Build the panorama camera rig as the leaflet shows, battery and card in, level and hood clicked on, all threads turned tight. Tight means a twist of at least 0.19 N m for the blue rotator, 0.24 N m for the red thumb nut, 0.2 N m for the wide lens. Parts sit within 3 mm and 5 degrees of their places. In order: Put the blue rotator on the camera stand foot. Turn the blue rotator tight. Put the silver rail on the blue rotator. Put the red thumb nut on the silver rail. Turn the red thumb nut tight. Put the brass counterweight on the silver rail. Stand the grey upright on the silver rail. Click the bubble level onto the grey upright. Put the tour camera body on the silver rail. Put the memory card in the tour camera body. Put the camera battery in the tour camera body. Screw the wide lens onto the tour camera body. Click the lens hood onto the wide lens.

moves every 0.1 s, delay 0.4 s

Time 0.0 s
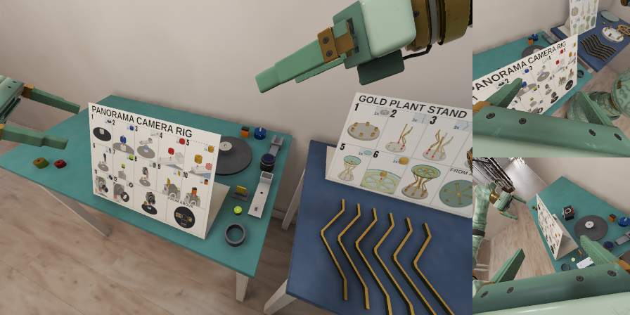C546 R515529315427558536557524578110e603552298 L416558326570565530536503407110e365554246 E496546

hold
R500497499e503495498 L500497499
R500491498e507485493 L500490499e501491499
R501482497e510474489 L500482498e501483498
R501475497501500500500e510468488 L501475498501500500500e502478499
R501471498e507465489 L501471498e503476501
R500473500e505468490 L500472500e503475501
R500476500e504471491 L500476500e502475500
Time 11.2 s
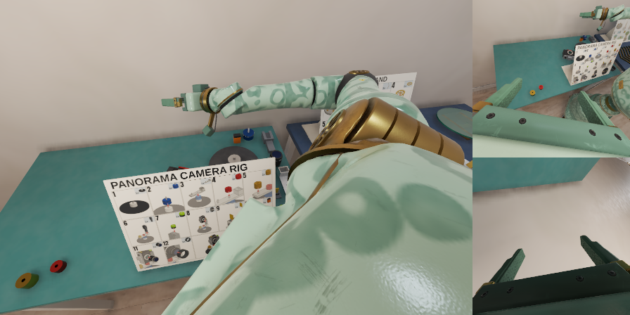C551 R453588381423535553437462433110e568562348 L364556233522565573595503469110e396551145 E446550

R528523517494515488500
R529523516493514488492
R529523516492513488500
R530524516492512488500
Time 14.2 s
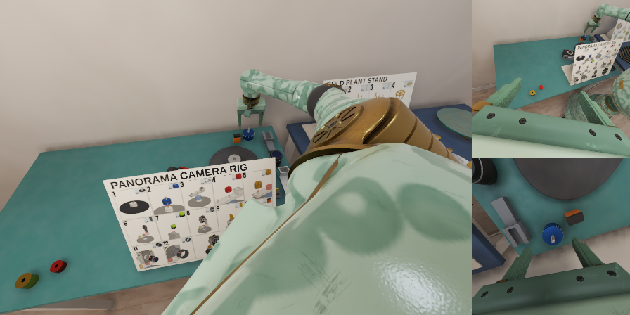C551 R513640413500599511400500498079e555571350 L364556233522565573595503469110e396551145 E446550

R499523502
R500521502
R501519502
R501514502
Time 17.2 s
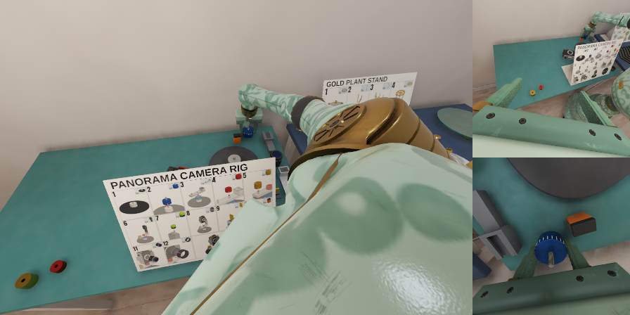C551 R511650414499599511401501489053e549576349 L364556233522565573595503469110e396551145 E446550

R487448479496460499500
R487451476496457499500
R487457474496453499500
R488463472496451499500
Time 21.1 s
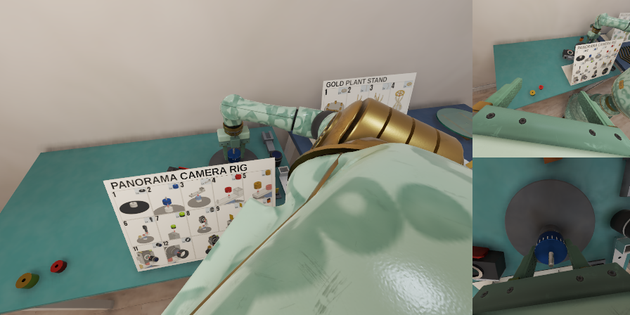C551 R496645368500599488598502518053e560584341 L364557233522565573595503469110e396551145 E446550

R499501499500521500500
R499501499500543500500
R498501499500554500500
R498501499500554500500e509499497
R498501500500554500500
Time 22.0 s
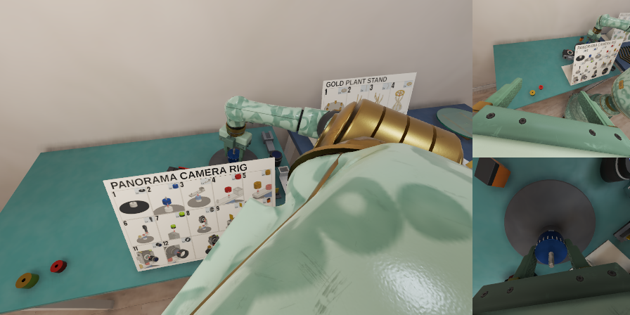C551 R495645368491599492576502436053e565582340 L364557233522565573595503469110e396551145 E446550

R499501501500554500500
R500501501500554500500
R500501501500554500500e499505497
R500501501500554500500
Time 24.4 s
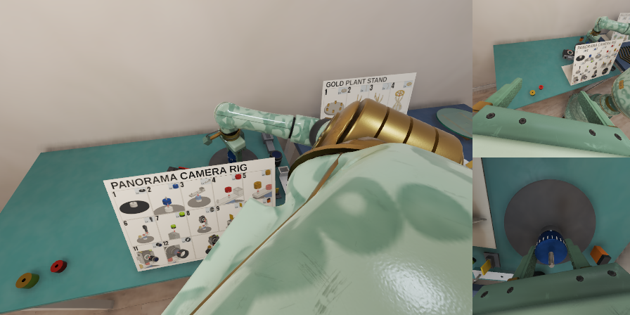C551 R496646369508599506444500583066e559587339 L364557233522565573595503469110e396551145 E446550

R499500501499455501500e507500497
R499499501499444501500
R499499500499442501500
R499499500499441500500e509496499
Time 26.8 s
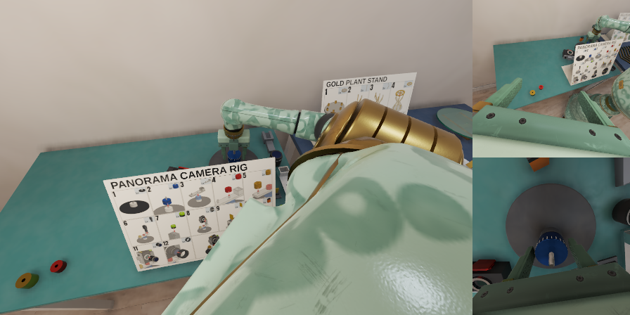C551 R496645368499600497598501522066e562584340 L364557233522565573595503469110e396551145 E446550

R500500500501446502500
R500500500500465501500
R501500500500486500479
hold
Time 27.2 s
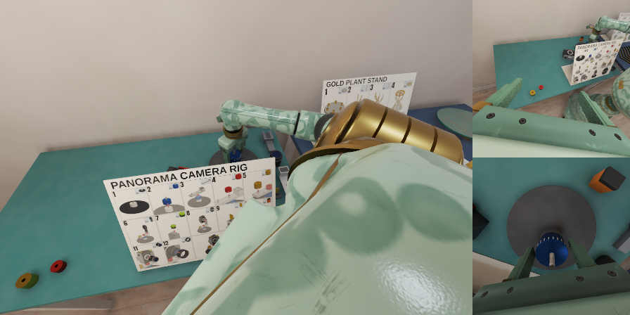C551 R496646368499600499548501588066e563584339 L364557233522565573595503469110e396551145 E446550

hold
hold
R500499500500504500500
R500499500500524500500
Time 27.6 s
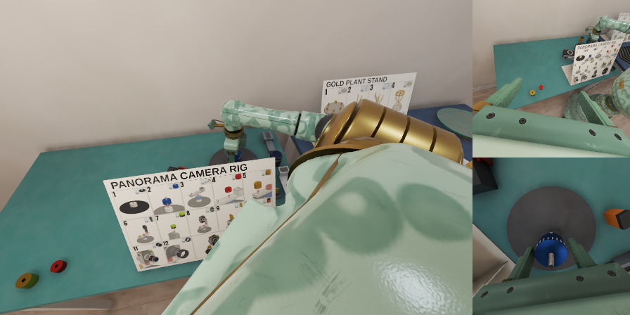C551 R496646368499600499519501598053e563584339 L364557233522565573595503469110e396551145 E446550

R500499500500545500500e500501499
R500499500500555500500
R500499499500557500500
R500499499500557500500
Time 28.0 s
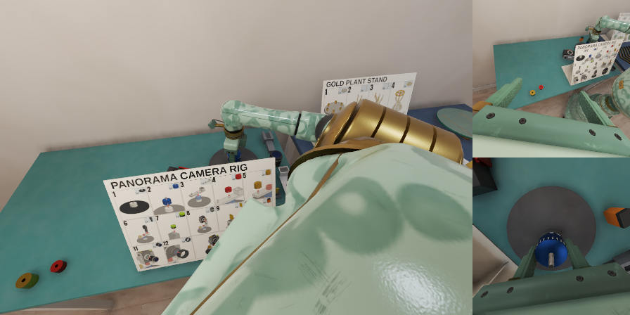C551 R496646368499600499532501595053e563584339 L364557233522565573595503469110e396551145 E446550

R500499499500557499500e499501500
R500499499500557499500
R500499499500558499500
R500499499500558499500e499501500
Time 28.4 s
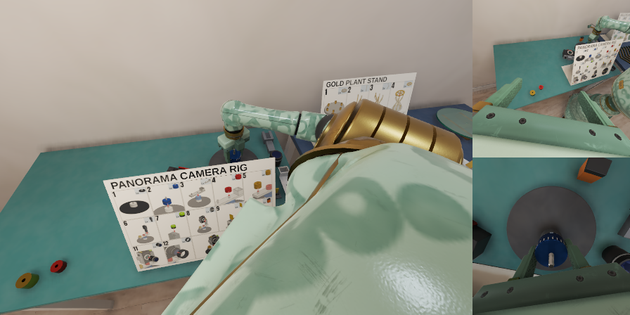C551 R496646368498600499591502542053e563584339 L364557233522565573595503469110e396551145 E446550

R500499499500557499500
R500499499500557499500
R500499499500557499500
R500499499499558499500e498502499
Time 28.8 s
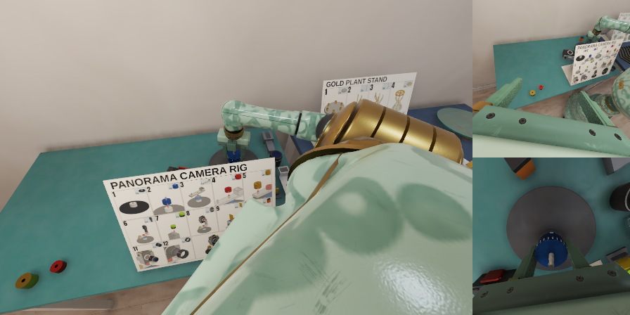C551 R496646368498600500592502461053e563584339 L364557233522565573595503469110e396551145 E446550

R500499499499558500500
R499499499499557500500
R499499499499557500500
R499499500499558500500e499501500
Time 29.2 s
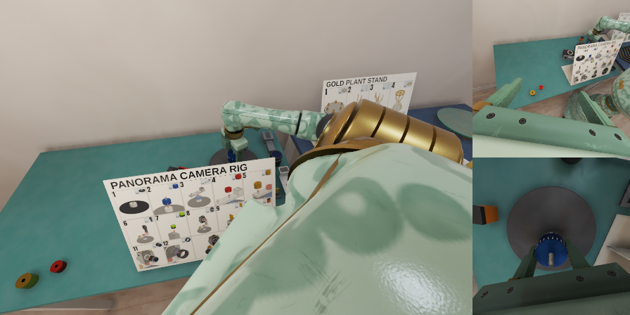C551 R496646368498600500534501406053e563584339 L364557233522565573595503469110e396551145 E446550

R499499500499558500500
R499499500500557500500
R499499500500557500500
R500499500500558500500e500501499
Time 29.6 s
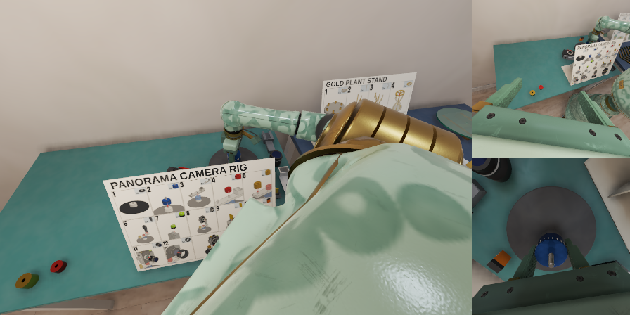C551 R496646368499600500454499411053e563584339 L364557233522565573595503469110e396551145 E446550

R500499500500558500500
R500499500500557500500
R500499500500557500500e500501500
R500499500500558500500
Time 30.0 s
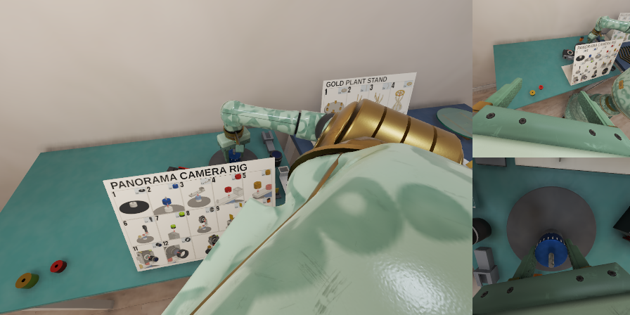C551 R496646368499600499403499475053e563584339 L364557233522565573595503469110e396551145 E446550

R500499500500554500500
R500499500500534500500
R500499500500513500500
hold
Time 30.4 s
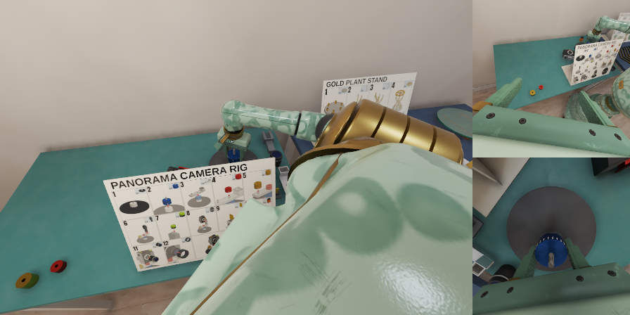C551 R496646368498600499416499554053e563584339 L364557233522565573595503469110e396551145 E446550

hold
hold
hold
hold
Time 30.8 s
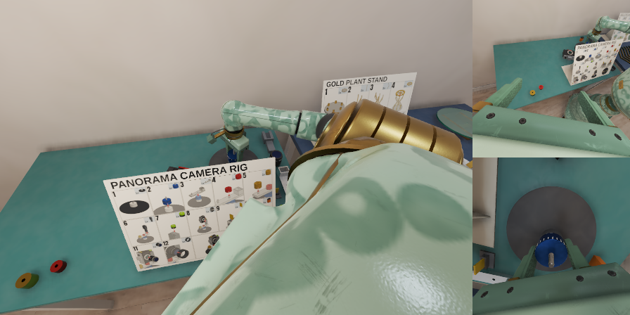C551 R496646368498600499436499577053e563584339 L364556233522565573595503469110e396551145 E446550

R500498500
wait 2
R500498500500500499513
hold
R500499499500500500500
hold
R501500500500487500500
R501500500500465500500e499502498
R500500500500449500500
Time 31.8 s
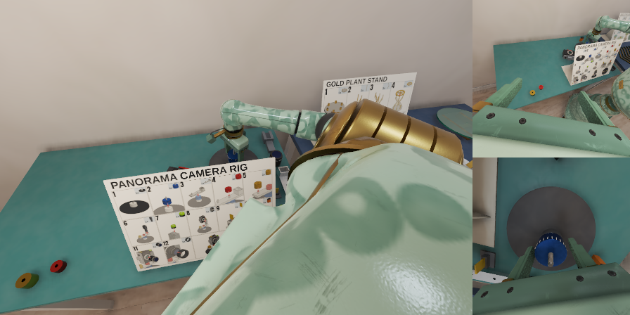C551 R495645368499600499436500577066e563584340 L364557233522565573595503469110e396551145 E446550

R500500499500443500500
R500499500500441500500e500501500
R500499500500441500500
R500500500500441500500
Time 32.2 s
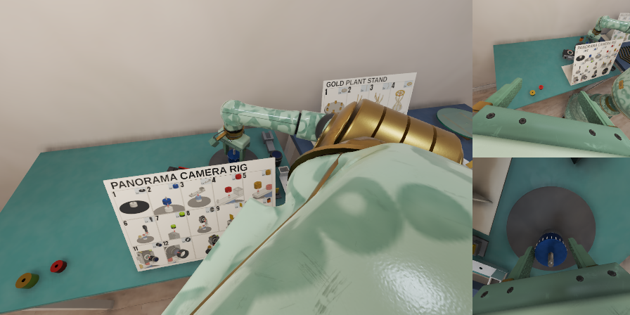C551 R495646368498600499410499544066e563584339 L364557233522565573595503469110e396551145 E446550

R501500500500442500500e500501499
R501500500500442500500
R500500499500442500500
R500499500500441500500e500501500
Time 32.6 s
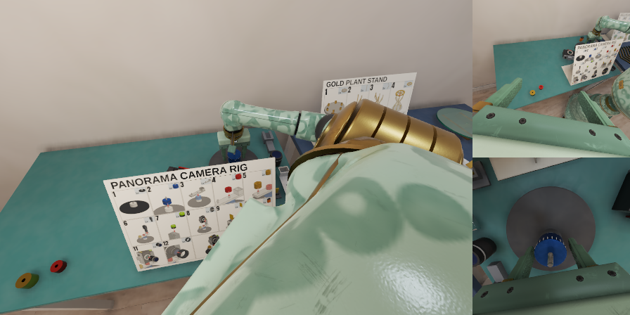C551 R495646368499600500408499462066e563584340 L364557233522565573595503469110e396551145 E446550

R500499500499441500500
R500500500499442500500
R501500500500442501500e500500499
R501500500500442501500
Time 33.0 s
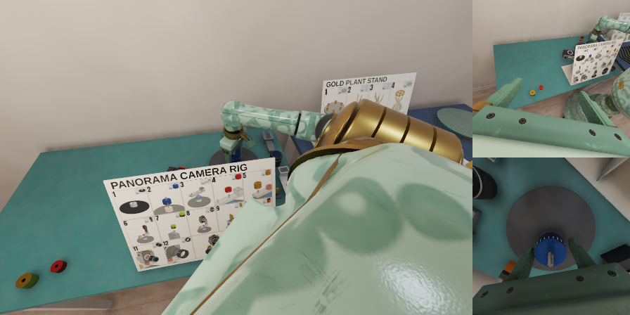C551 R495645368499600500467499405066e563584339 L364557233522565573595503469110e396551145 E446550

R500499499500441500500
R500499500501441500500e500501500
R500499500500442501500
R500500500500442501500
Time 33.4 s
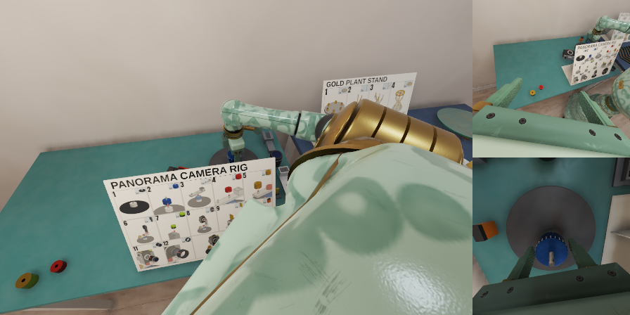C551 R496646368498600499549500413066e563584339 L364557233522565573595503469110e396551145 E446550

R501500500500442500500e500501499
R501500500500441500500
R500500499500441500500
R500499500500442501500e500501499
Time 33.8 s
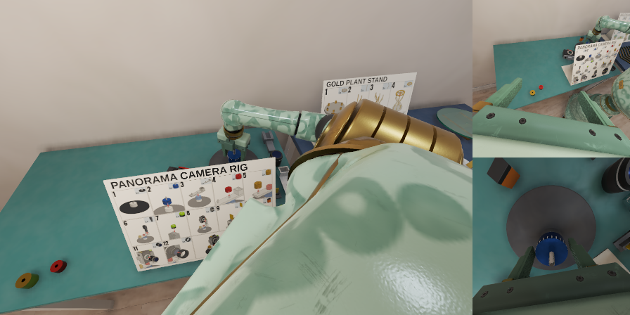C551 R495645368498600499598501479066e563584339 L364557233522565573595503469110e396551145 E446550

R500499500500442501500
R500500500500442500500
R500500500500441500500e500501500
R500500500500454500500
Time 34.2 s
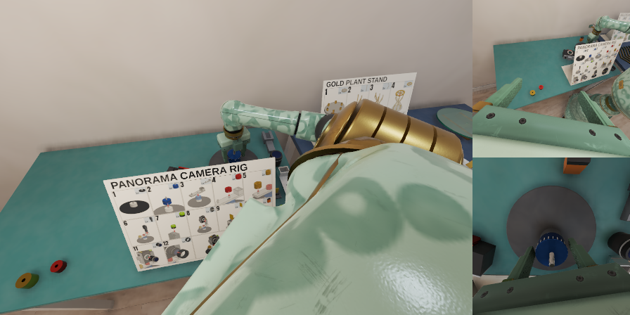C551 R496646368499600499580501559066e563584339 L364557233522565573595503469110e396551145 E446550

R501500499500477501500
R501499500500494500479
hold
hold
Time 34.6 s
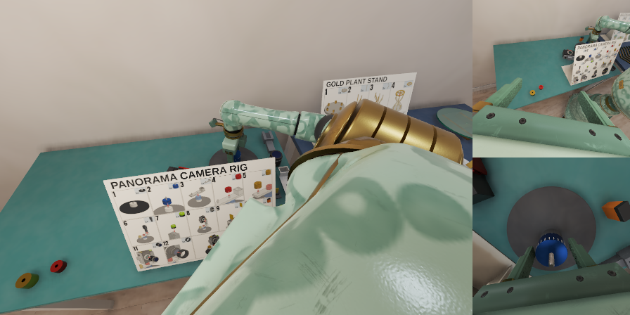C551 R495645368499600499515501599066e563585339 L365557233522565573595503469110e396551145 E446550

hold
R500500500500512500500
R500500500500533500491
R499500500500549500500e500501499
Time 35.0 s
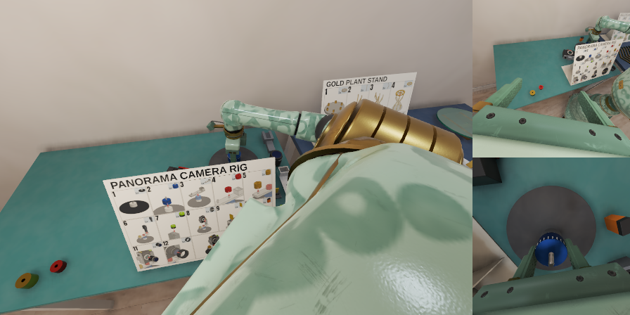C551 R496645368499600500509501600053e563584339 L364556233522565573595503469110e396551145 E446550

R499500500500555500500
R499500500500555500500
R500500500500555500500e500501499
R500500500500555500500
